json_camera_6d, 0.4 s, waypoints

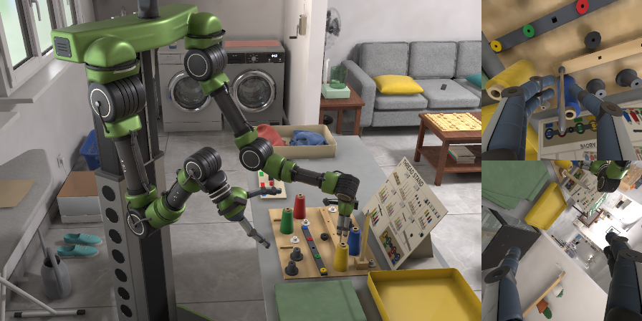R 78 151 1262, 84 34 41, 19 -91 37, 126, tips 0 -75 146, 12 74 147, -12 74 147. L 386 261 1762, 0 89 45, 32 -43 85, 20, tips 0 19 145, 12 -18 147, -12 -18 146. Base. Camera 1932, 0 -89 -45
{"right": {"position": [0.078, 0.151, 1.262], "rotation": [-0.502, 0.232, 0.833, 0.189, -0.910, 0.368], "gripper": 0.126, "thumb": [0.000, -0.075, 0.146], "index": [0.012, 0.074, 0.147], "middle": [-0.012, 0.074, 0.147]}, "left": {"position": [0.386, 0.261, 1.762], "rotation": [-0.947, -0.143, 0.287, 0.320, -0.427, 0.846], "gripper": 0.020, "thumb": [0.000, 0.019, 0.145], "index": [0.012, -0.018, 0.147], "middle": [-0.012, -0.018, 0.146]}, "base": [0.000, 0.000, 0.000]}

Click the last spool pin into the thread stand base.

{"right": {"position": [0.078, 0.151, 1.262], "rotation": [-0.502, 0.232, 0.833, 0.189, -0.911, 0.368], "gripper": 0.126, "thumb": [0.000, -0.075, 0.146], "index": [0.012, 0.074, 0.147], "middle": [-0.012, 0.074, 0.147]}, "left": {"position": [0.386, 0.284, 1.773], "rotation": [-0.947, -0.139, 0.289, 0.320, -0.426, 0.846], "gripper": 0.020, "thumb": [0.000, 0.019, 0.145], "index": [0.012, -0.018, 0.147], "middle": [-0.012, -0.018, 0.146]}, "base": [0.000, 0.000, 0.000]}
